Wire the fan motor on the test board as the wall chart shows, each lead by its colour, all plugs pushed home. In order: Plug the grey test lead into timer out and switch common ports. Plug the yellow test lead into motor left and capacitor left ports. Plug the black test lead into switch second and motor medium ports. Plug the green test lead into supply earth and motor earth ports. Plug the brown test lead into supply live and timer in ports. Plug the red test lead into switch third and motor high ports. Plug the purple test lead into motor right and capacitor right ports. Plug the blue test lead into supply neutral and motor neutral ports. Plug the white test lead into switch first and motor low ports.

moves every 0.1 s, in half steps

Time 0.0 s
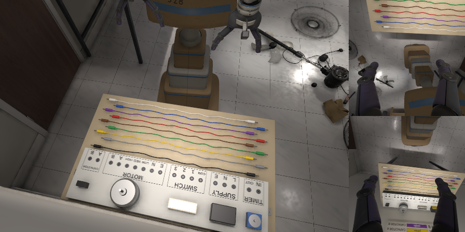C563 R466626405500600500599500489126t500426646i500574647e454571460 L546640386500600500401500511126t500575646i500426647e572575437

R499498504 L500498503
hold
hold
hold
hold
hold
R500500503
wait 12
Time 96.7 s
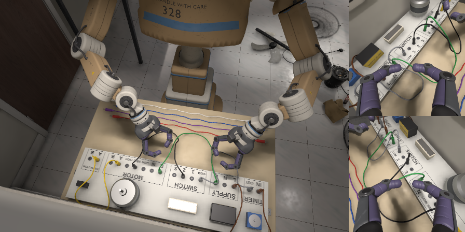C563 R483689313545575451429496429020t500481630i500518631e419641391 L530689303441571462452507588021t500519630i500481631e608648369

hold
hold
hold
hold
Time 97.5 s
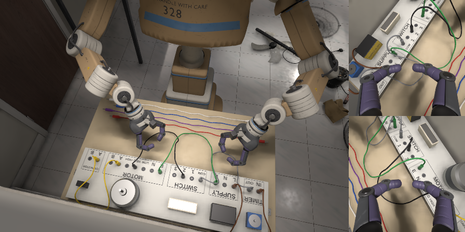C563 R474690321535585461434492425020t500481630i500518631e416637390 L539690308453583469461512591021t500519630i500481631e609643366

R417506575528488540500e489440482 L574508544512520449500e501422463
R419510575530486541500e492428479 L575510542511520447500e496422466
R418512574530486541500e495418479 L574512541511520447500e490416469
R417514575530486541500e502414480 L572516543511520447500e479416470
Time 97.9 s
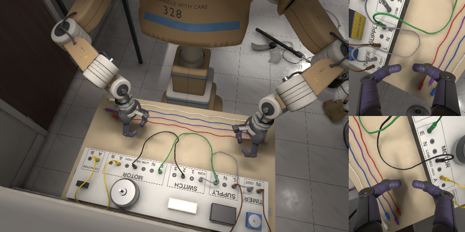C563 R456694337510598482445490417020t500481630i500518631e413624387 L555694317483597481480516597021t500519630i500481631e610626360

R418516574530488541500e513424483 L572518543512518449500e468424473
R418520574528488543500e525440482 L572522543512518449500e455436475
R419524572528488543500e533458485 L571526541512518449500e447450478
R421530571530486541500e542476481 L567532540511520447500e434466480
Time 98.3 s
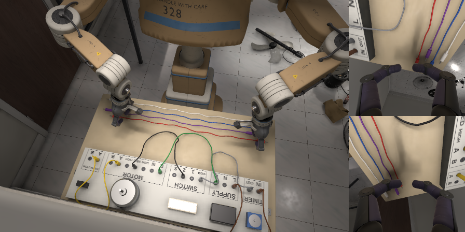C563 R438700353481598501456492410020t500481630i500518631e415611385 L571700326518598489499511599021t500519630i500481631e603613355

R425538569530486541500e549496483 L561538537509520449500e424490482
R439548560527488539500e563516479 L548548531509518452500e406510484
R455554546523490535500e576528480 L532550521508514459500e402524491
R471540528515492525500e562530486 L517536513505510472500e423524497
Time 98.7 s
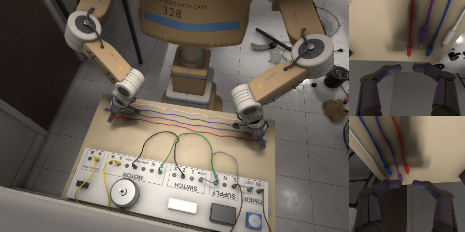C563 R425710364455588516465499406020t500481630i500518631e427613381 L581710331547588491514502599021t500519630i500481631e586613352

R486518515508496512500e534522496 L507518510502506486500e457514499
R496508510 L503506506
R499500504
hold
hold
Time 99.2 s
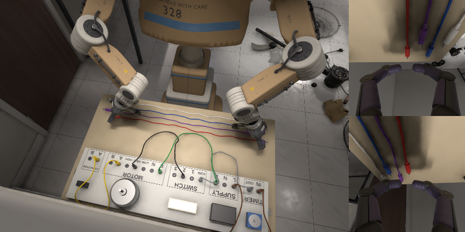C563 R424712365452586517466500406020t500481630i500518631e431616380 L582712332551586491516501599021t500519630i500481631e581615352

hold
hold
R499498504
hold
R499500504
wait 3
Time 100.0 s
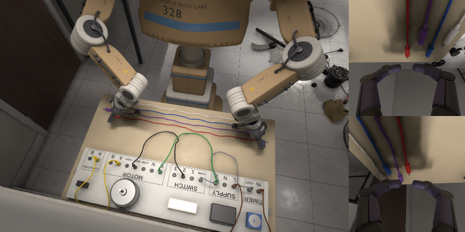C563 R423712365452586517466500406020t500481630i500518631e431616380 L582712332551586491516501599021t500519630i500481631e581615352

R500520503503504508500 L497522506500500492500
R500542503506508517500 L496546507499500483500
R501544501506504517500 L497548506498502482500
R501536501503500511500 L499536504497502486500
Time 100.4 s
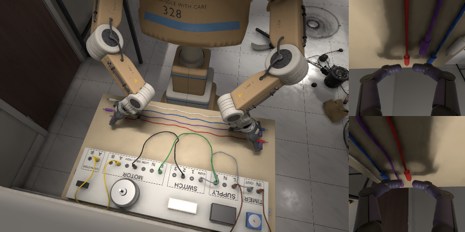C563 R423720365445581522463500407020t500481630i500518631e442626381 L582720332558581491516499599021t500519630i500481631e572624354

R503524503500500506500 L500524506
R502514504 L499514504
R500504503499498501500
R500500503
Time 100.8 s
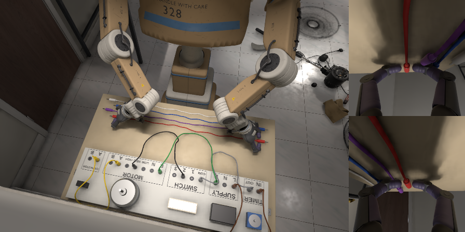C563 R424723365443579523463500407020t500481630i500518631e447631382 L582723333561579490516500599021t500519630i500482630e568628355

L500500503
hold
Lt500500501
hold
Rt500499501
Ri500501500
hold
L500500503499500499500
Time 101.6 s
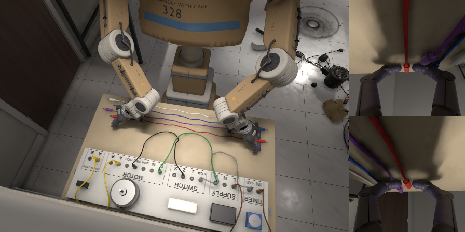C563 R424723365443579522463499407020t500481630i500518630e447631383 L582723333561579490516500599021t500519630i500482630e569628355

hold
hold
Rt500504501i500496501 Lt500496501i500504501
Li500505500
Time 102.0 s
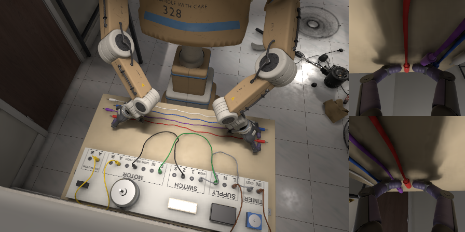C563 R424723365443579522463500407020t500481630i500518630e447631383 L582723333561578490516500599020t500518630i500482631e568628355

Rt500504500i500495500 Lt500496500
Rt500504500i500495500 Lt500497500i500505500
R497500503i500495500 Li500505500
Rt500503500i500495500 Lt500497500i500505500
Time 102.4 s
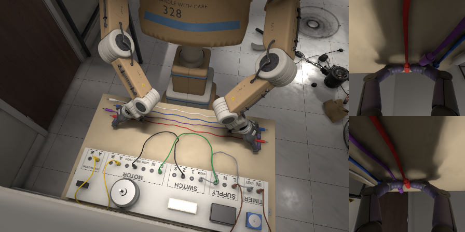C563 R424723365443579522463500407011t500486630i500513631e447631383 L582723333561578490516500599010t500514630i500487630e568628355

Rt500501499i500495498 Lt500499499i500504498
Rt500510494i500484490 Lt500492494i500515490
Rt500517489i500474481 Lt500485489i500524481
Rt500519488i500472478 Lt500483488i500526479
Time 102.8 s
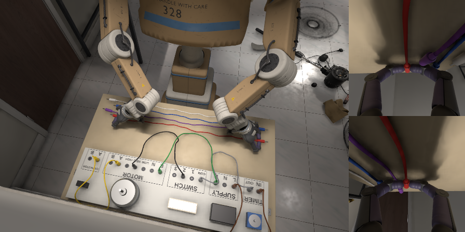C563 R424723365443579522463499407007t500487629i500511630e447631383 L582724333561578490516500599007t500513628i500489629e568628355

Rt500518488 Lt500482489i500527480
Rt500518488
Ri500471477 Li500528479
Lt500483488
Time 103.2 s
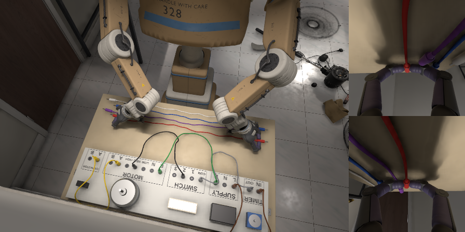C563 R424723365443579522463499407007t500487629i500511631e447631382 L582723333561578489516500599007t500512629i500489630e568628355

hold
hold
R497496506 L500494503500500503500
R499466504494502489500 L496464502501498514500
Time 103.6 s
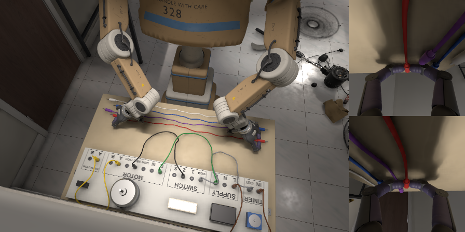C563 R424723365443579522463500407007t500487629i500511631e446631382 L582723333560580490516501599007t500513629i500489630e569628355

R500428500486502476500i500472478 L492426500500496527500t500483488i500527479
R501412493483500465500t500515491i500476483 L486410498501500537500e597400484
R501422490480494457500t500517489i500474480 L480422495502504545500i500528477
R502430486476492453500t500518487i500471477 L471430493501504552500
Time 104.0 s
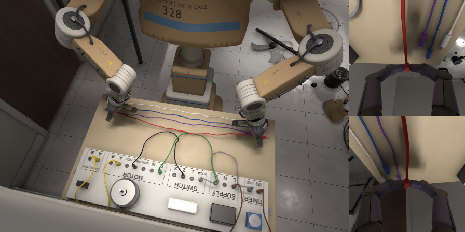C563 R425707362467594508465496406006t500488630i500511631e420611383 L577707331534594489516506598007t500513629i500489630e589610352

R506436481473496453500t500519486i500470475 L460436490498502555500
R512442475470502453500 L442440489495496555500
R517444470469512454500 L423444489494486554500
R523450467470520456500 L410450491492478553500
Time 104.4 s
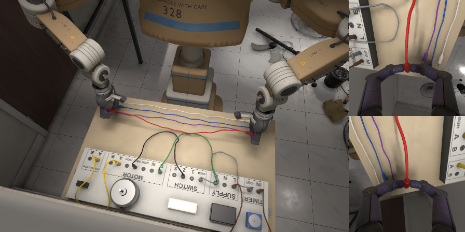C563 R429695356499599487458488410006t500488630i500511631e396603396 L562695328496599485506516599007t500513629i500489630e608603358

R526456464472524457500 L402458491493476551500e527502512
R528464464473524459500 L402466491495474550500
R530470462474524460500e461534545 L401470490498474547500e510534501
R530476459477522463500e469548539 L399474488497476544500e503580500
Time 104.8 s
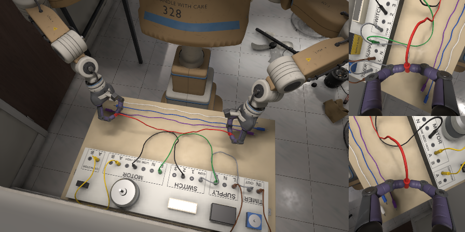C563 R436688347523592467439488421006t500488630i500511631e385607407 L540688325466591478482517597007t500513629i500489630e612606359

R529478454477522463500e479554532 L393478483499476545500e493612502
R528480447477522463500e485550525 L390482477499476545500e477610504
R527482438479518464500 L387484469497480541500e459580497
R526488431480514468500 L390488460496484537500
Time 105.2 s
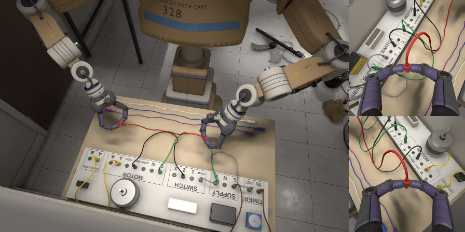C563 R442685334540577451426495433006t500488630i500511631e382617412 L516684319445578470462509592007t500513629i500489630e607626359

R522492420482510472500 L390492448496488534500e433558495
R516496409481508477500 L399498436494490530500e422566502
R509508405482508478500e538552467 L412510427494492527500
R505526409484506479500 L428528428495492526500
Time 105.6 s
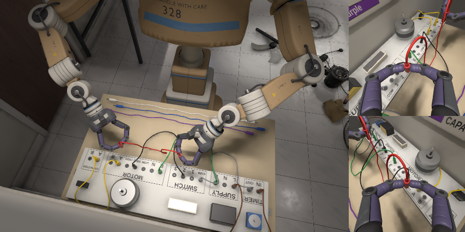C563 R445686313549563440422501437006t500488630i500511631e388625407 L494685303432564464455502589007t500513629i500489630e591637358

R502554436487506485500 L455552445494494521500
R500566462490504490500 L479566464495494514500
R499548483493502496500 L494550483495496509500
R503524494494502497500e521530495 L498524496
